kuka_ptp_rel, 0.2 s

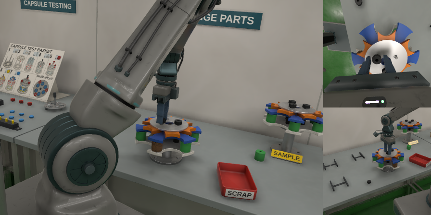R joints 27 35 53 106 -33 55 -62, 532 106 157, 0 2 -100, 98 20 1, 36. Torso joints 549. Base. Camera -242 -330 476, 83 47 -30, 52 -85 8

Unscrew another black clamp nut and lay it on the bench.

PTP_REL {A1 -4.63, A2 -2.73, A3 -6.81, A4 0.12, A5 4.71, A6 -1.80, A7 21.83}
